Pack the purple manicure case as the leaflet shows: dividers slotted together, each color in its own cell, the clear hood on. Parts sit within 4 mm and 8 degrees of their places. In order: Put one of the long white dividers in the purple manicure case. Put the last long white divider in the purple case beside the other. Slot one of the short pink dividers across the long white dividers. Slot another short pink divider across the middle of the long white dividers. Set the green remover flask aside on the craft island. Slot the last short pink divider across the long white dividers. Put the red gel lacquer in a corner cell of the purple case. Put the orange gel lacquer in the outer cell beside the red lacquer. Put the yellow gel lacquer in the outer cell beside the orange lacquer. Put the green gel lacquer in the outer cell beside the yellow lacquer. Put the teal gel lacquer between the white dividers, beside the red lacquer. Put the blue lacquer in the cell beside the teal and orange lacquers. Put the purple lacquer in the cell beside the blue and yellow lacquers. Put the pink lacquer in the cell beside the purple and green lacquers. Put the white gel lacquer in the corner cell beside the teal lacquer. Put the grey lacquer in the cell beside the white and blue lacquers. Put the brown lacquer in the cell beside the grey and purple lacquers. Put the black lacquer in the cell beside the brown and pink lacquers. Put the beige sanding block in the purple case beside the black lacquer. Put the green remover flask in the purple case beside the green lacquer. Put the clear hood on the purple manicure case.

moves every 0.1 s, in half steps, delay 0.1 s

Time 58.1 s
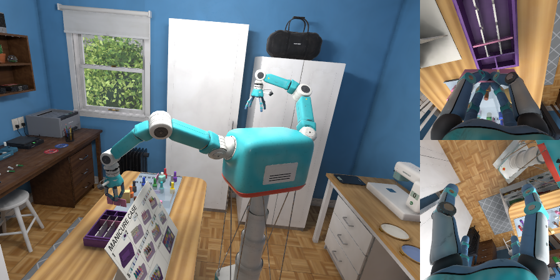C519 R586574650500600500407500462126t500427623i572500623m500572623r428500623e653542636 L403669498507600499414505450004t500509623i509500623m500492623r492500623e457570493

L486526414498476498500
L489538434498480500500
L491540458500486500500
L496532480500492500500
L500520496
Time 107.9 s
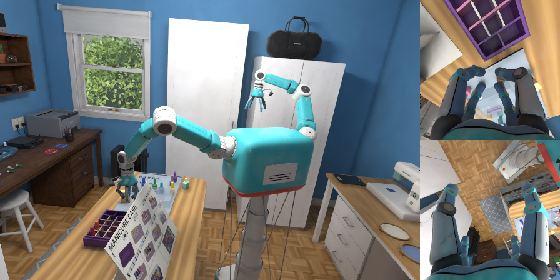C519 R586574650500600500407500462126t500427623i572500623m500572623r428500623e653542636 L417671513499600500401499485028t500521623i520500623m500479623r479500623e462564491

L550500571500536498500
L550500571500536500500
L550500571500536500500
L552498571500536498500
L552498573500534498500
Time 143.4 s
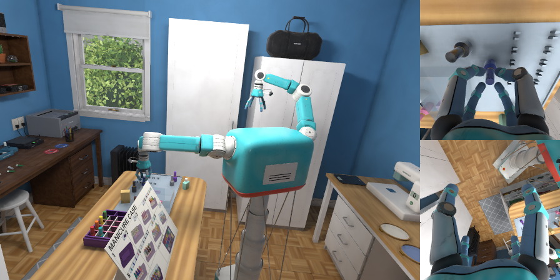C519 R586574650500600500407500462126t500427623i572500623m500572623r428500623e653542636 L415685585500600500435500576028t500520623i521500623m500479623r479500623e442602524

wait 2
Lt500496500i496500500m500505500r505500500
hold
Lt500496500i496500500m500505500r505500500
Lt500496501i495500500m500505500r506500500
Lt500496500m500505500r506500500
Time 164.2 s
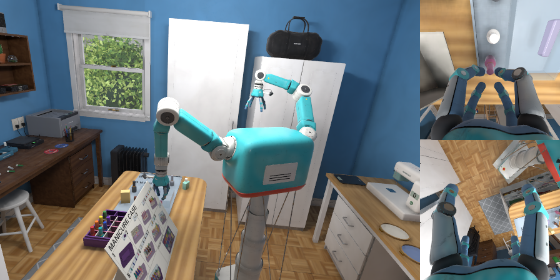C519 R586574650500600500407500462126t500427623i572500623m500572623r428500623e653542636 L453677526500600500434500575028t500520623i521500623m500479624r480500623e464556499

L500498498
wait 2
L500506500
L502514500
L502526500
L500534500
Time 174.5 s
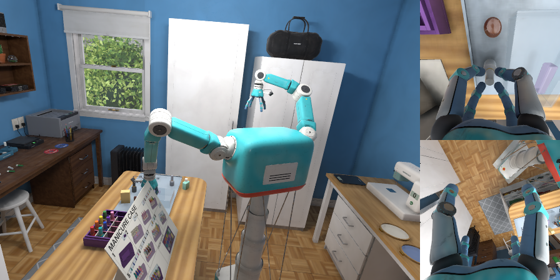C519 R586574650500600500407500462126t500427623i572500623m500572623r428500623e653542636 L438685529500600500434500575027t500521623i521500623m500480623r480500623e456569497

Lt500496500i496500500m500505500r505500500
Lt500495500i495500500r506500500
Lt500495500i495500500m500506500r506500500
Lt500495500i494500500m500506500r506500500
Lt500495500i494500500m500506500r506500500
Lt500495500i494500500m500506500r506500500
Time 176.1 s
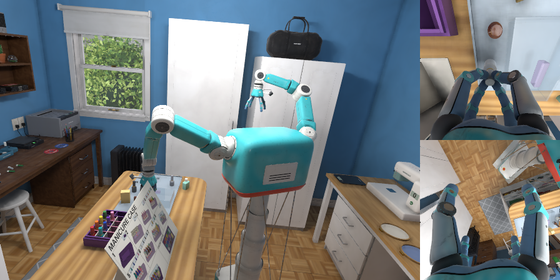C519 R586574650500600500407500462126t500427623i572500623m500572623r428500623e653542636 L436678527500600500434500575010t500512622i512500623m500488623r489500623e459565495

L447458435
L438476425
L436488421
L440494415
L448496407500500500500
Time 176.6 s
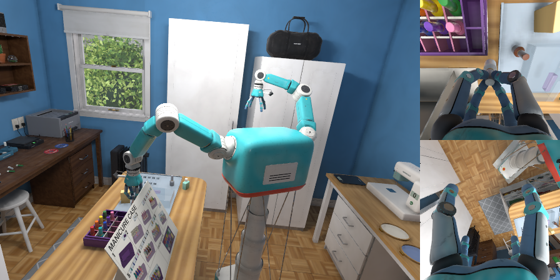C519 R586574650500600500407500462126t500427623i572500623m500572623r428500623e653542636 L421671508500600500434500575010t500512622i512500623m500488623r489500623e465561490

L460496401
L470498399
L478498396
L482498398
L486498410
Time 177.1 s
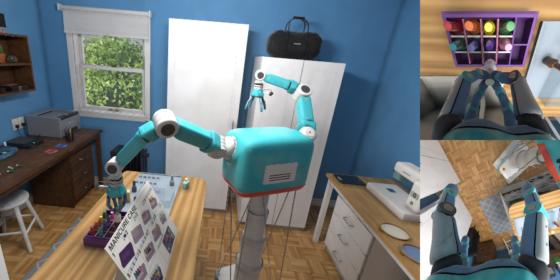C519 R586574650500600500407500462126t500427623i572500623m500572623r428500623e653542636 L411671481500600500434500575010t500512622i512500623m500488623r489500623e464566487

L490498424e494526488
L495500446500500500500
L497502466
L498508484
L498510496
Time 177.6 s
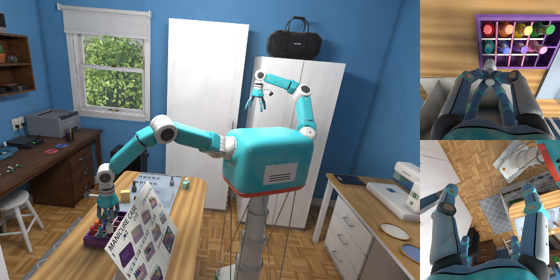C519 R586574650500600500407500462126t500427623i572500623m500572623r428500623e653542635 L409671466500600500434500575010t500512622i512500623m500488623r489500623e462572485

L500506498
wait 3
L500498500
hold
hold
L500506500e492502510
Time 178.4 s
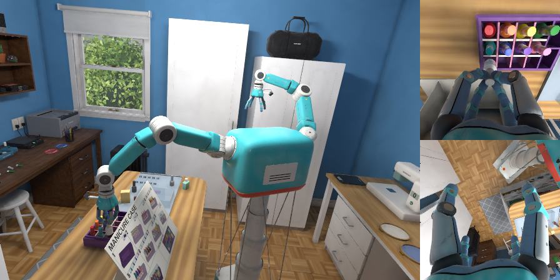C519 R586574650500600500407500462126t500427623i572500623m500572623r428500623e653542635 L408673466500600500434500575010t500512622i512500623m500488623r489500623e461573485

L500514498e488506514
L500518498e486510514
L500522500500500502500e484514514
L500532500e476522523
L500538500e473528529
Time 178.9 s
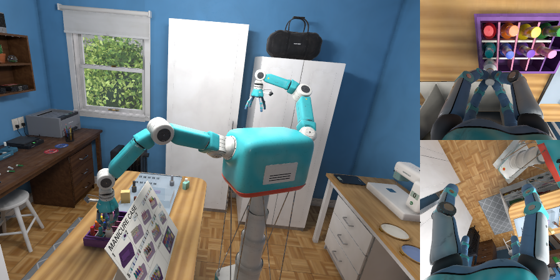C519 R586574650500600500407500462126t500427623i572500623m500572623r428500623e653542636 L408678465499600500434499575010t500512622i512500623m500488623r489500623e457577490

L500532500
L500520498
L500508498
hold
hold
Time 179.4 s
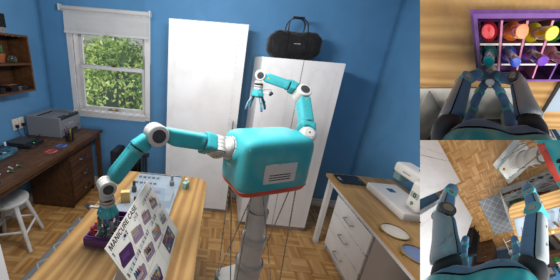C519 R586574650500600500407500462126t500427623i572500623m500572623r428500623e653542636 L408685465499600500434499575010t500512622i512500623m500488623r489500623e453581494

hold
hold
hold
L502500500
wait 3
Lt500495497i492501496m500508496r509501496
L502498500t500500501i499500500m500501500r501500500
Lt500501500i501500500m500499500r499500500
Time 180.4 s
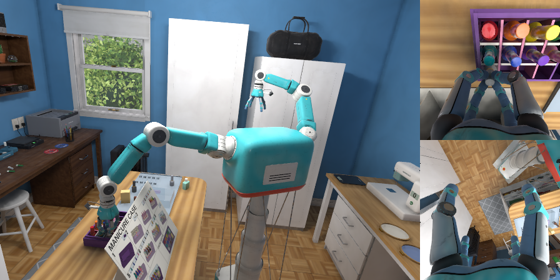C519 R586574650500600500407500462126t500427623i572500623m500572623r428500623e653542636 L408685465499600500434499575011t500512623i513500623m500488623r489500623e453581494

L500494500t500503500i502500500m500497500r497500500
L500484500t500504499i503500499m500496499r496500499
L500472502t500506499i506500499m500493499r492500499e510480494
L504460512t500504500i506500500m500494500r494500500e516466492
L511456526e524454489
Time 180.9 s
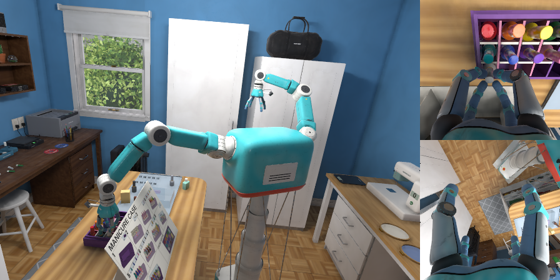C519 R586574650500600500407500462126t500427623i572500623m500572623r428500623e653542636 L408682466499600500434499575020t500518622i516500623m500484623r484500623e455578492

L515462558t500501501
L524472582
L526482595
L528488601
L530494605
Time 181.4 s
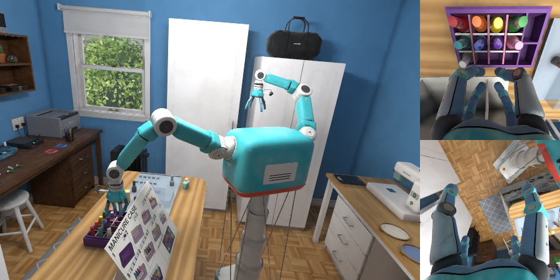C519 R586574650500600500407500462126t500427623i572500623m500572623r428500623e653542636 L414674485499600500434499575027t500520623i521500623m500480623r480500623e462563492

L530498605
L530500605
L530498607500500500500
L530498607
L532498607
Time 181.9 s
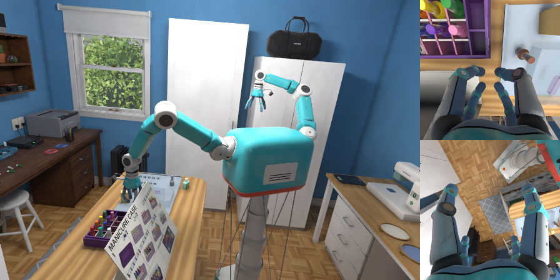C519 R586574650500600500407500462126t500427623i572500623m500572623r428500623e653542636 L422673512499600500434500575027t500520623i521500623m500480623r480500623e462560498

L534498605e488510516
L536498603
L538498603
L542500601
L544500603500500498500
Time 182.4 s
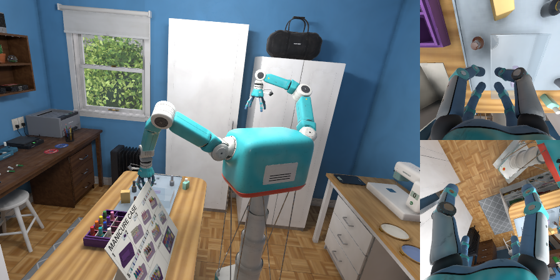C519 R586574650500600500407500462126t500427623i572500623m500572623r428500623e653542636 L432673540499600500434500576027t500520623i521500623m500480623r480500623e458562503

L544500601
L544500601
L544498601
L542498599e465636527
L544500597502500502500e473618557
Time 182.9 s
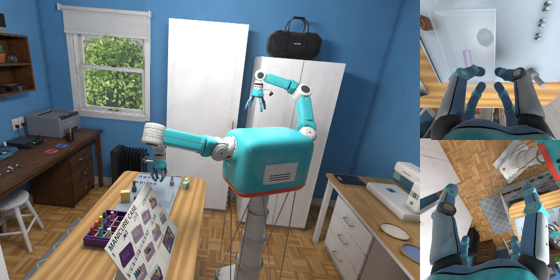C519 R586574650500600500407500462126t500427623i572500623m500572623r428500623e653542636 L444673568500600500435501576027t500520623i521500623m500480623r480500623e447589503

L546502595e484604574
L542502591e492586584
L536506577
L529510559
L519512536
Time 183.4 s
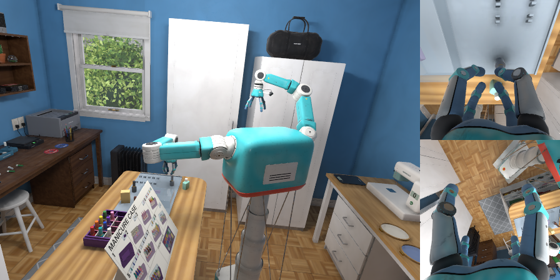C519 R586574650500600500407500462126t500427623i572500623m500572623r428500623e653542636 L455674594500600500435500576027t500520623i521500623m500480623r480500623e443615522

L510512516
L504508504
hold
L500498498
hold
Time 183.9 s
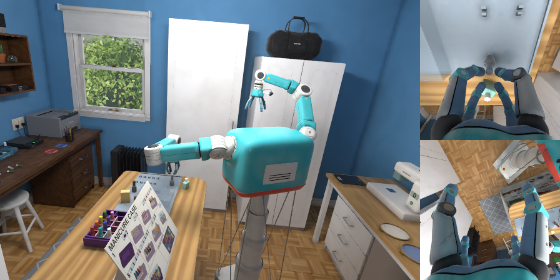C519 R586574650500600500407500462126t500427623i572500623m500572623r428500623e653542636 L458677599500600500435500576027t500520623i521500623m500480623r480500623e444619527

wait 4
L500496498
hold
hold
hold
L500506498
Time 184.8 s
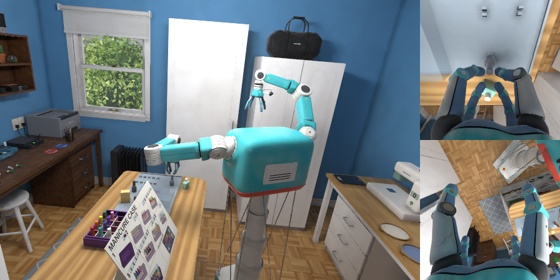C519 R586574650500600500407500462126t500427623i572500623m500572623r428500623e653542636 L458677599500600500435500576027t500520623i521500623m500480623r480500623e444619527

L500514496
L502526496
L502532498
L500528500
L500518498
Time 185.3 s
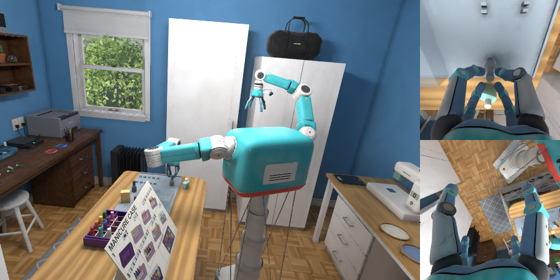C519 R586574650500600500407500462126t500427623i572500623m500572623r428500623e653542636 L458683599500600500435500576027t500520623i521500623m500480623r480500623e445622527

L500506498
hold
hold
Lt500495500i496500500m500504500r504500500
Lm500505500r505500500
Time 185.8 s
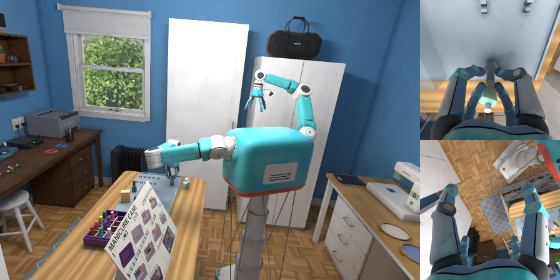C519 R586574650500600500407500462126t500427623i572500623m500572623r428500623e653542636 L458685598500600500435500576027t500520623i521500623m500480623r480500623e445623527

Lt500494500i495500500r505500500
Lt500495500i495500500m500505500r506500500
Lt500495500i495500500m500505500r505500500
Lt500495500i495500500m500505500r506500500
Lt500499500i495500500m500501500r502500500
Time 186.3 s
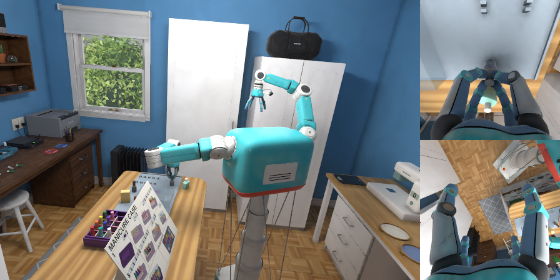C519 R586574650500600500407500462126t500427623i572500623m500572623r428500623e653542636 L458685599500600500435500576013t500512624i514500623m500486624r487500624e445623527

Lt500496498i496500498m500505497r505500497
Lt500492495i490500494m500511494r511500493
Lt500488493i485500491m500517491r517500490
Lt500488493i484500490m500518490r517500490
L502486500i485500491
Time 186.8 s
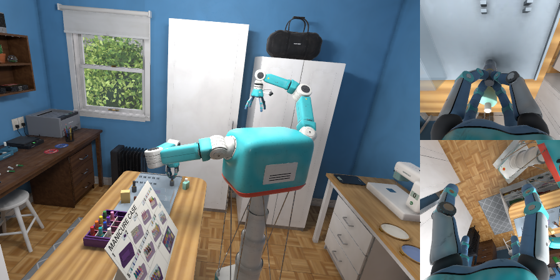C519 R586574650500600500407500462126t500427623i572500623m500572623r428500623e653542636 L458685598500600500435500576010t500511623i512500623m500487623r488500623e445623527

L500470498
L496448490
L493430476t500490495i487500493m500515492r514500492
L485426456t500492496i490500495m500512494r512500494
L477436434
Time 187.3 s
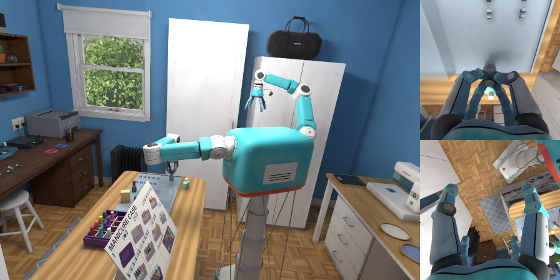C519 R586574650500600499407500462126t500427623i572500623m500572623r428500623e653542636 L456673595500600501435499576010t500511623i512500623m500487623r488500623e443617524

L468454419
L466468409
L464480403
L464488401498500498500
L464494401
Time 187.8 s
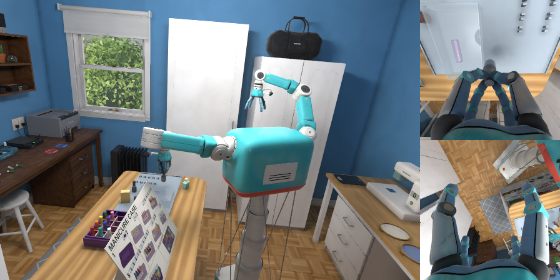C519 R586574650500600500407500462126t500427623i572500623m500572623r428500623e653542636 L447664572500600500435500576011t500511623i512500623m500487623r488500623e447589505

L462494401i489500494m500513493r513500493e564362509
L458494399t500490495i487500493m500515492r514500492
L458494397t500490494i486500492r515500491
L460494397m500516492r515500492
L462496397
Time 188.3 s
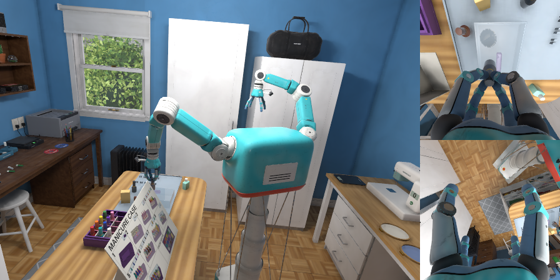C519 R586574650500600500407500462126t500427623i572500623m500572623r428500623e653542636 L436664544500600500434500575010t500511623i512500623m500487623r488500623e462557504

L462496399
L462498397
L462498397500500500500
L462496397
L462496397
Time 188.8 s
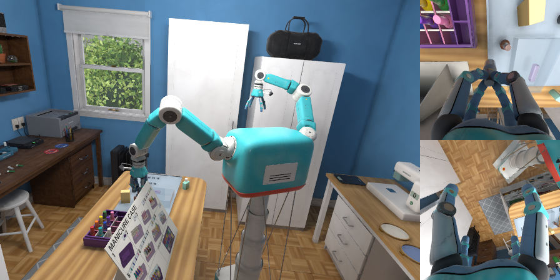C519 R586574650500600500407500462126t500427623i572500623m500572623r428500623e653542636 L425664517500600500434500575010t500511623i512500623m500487623r488500623e467554497

L464498399
L464500401
L462502401
L464506405
L468512411
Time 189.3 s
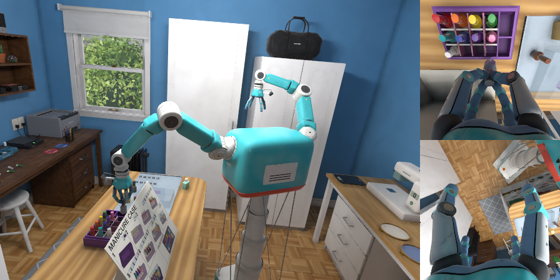C519 R586574650500600500407500462126t500427623i572500623m500572623r428500623e653542636 L415665489500600500434500575010t500511623i512500623m500487623r488500623e467559490

L472522427
L479530444
L487530468
L496522488
L500510498
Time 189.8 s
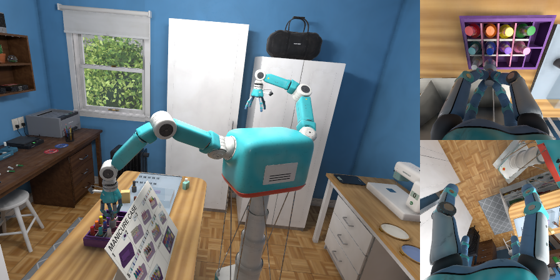C519 R586574650500600500407500462126t500427623i572500623m500572623r428500623e653542636 L409672474500600500434500575010t500511623i512500623m500487623r488500623e461569489

hold
hold
hold
L500498498502500500500t500490495i487499493m499516491r515499492
hold
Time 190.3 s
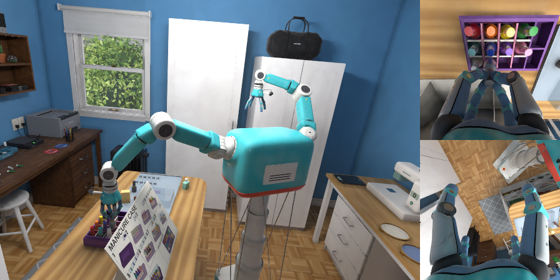C519 R586574650500600500407500462126t500427623i572500623m500572623r428500623e653542636 L409673474500600500434500575010t500511623i512500623m500487623r488500623e460569489

L502498500
L502498500
hold
L500506500498500498500
L500514502496500496500
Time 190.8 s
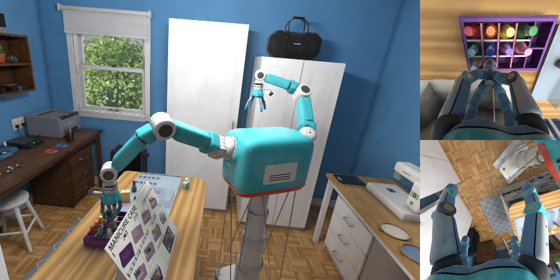C519 R586574650500600500407500462126t500427623i572500623m500572623r428500623e653542636 L409673474500600500434499575010t500511623i512500623m500487623r488500623e460570489

L500518502
L500522502
L500532500
L500538500
L500534500
